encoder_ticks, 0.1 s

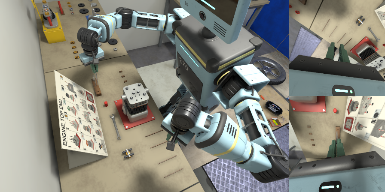R joints 112 29 -82 73 -89 99 -60, 582 -191 227, 0 2 -100, 97 26 0, 5. L joints 119 66 -79 116 -77 106 -102, 401 330 279, 1 0 -100, 43 -90 0, 17. Torso joints 470. Base. Camera 653 502 920, -30 -51 -81, -91 40 8
3318,2374,1111,2879,1035,3176,1360,5,3399,2800,1145,3371,1172,3254,885,17,470,0,0,2048

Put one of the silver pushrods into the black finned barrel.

3383,2345,1114,2902,1088,3219,1423,0,3402,2800,1146,3371,1173,3256,885,17,469,0,0,2048
